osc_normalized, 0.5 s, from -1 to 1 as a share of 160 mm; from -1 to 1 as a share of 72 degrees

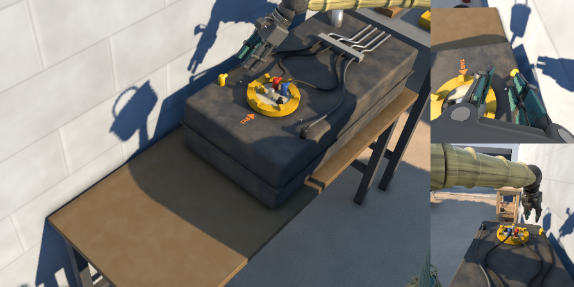R 816 -405 332, 44 36 -82, 63 -78 -1, 40. Base. Camera 503 867 1349, 20 -65 -73, -94 -35 5

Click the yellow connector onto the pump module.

[0.485, 0.075, -0.200, -0.003, -0.003, 0.027, 0.21, 0.000, 0.000, 0.000]
